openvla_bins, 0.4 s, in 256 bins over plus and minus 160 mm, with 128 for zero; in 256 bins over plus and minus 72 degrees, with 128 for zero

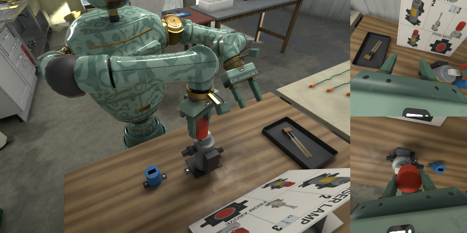R 75 36 544, 8 74 66, -71 51 -49, 54. L 255 -52 597, 38 92 -7, -90 36 -24, 60. Base. Camera 637, -8 -71 -70

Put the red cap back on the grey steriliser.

140 125 134 131 127 129 103 173 110 131 128 128 128 139 128 128 128
